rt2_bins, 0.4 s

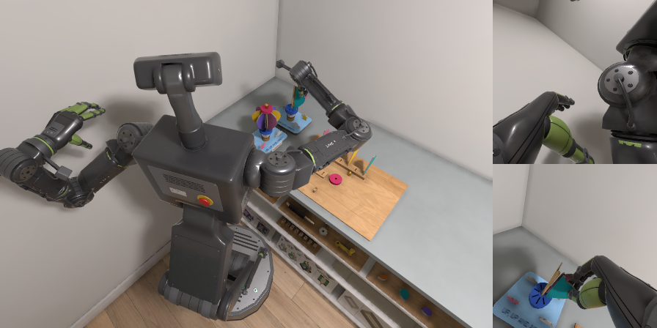R 605 -193 189, 13 8 -99, 93 -35 9, 0, tips 15 39 125, 23 55 126, 7 54 126, -10 41 63, -21 40 57. L 10 344 373, 69 14 -71, -73 17 -66, 96, tips 15 12 123, 21 -106 124, 4 -106 125, -13 -107 122, -28 -104 102. Base. Camera -345 -292 879, 57 23 -79, 33 -94 -4

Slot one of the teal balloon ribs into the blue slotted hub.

0 128 128 122 128 128 130 254 128 128 128 128 128 128 128 128 128 128 128 128 128 128 128 128 128 128 128 128 128 0 128 128 128 128 128 128 128 128 128 128 128 128 128 128 128 128 128 128
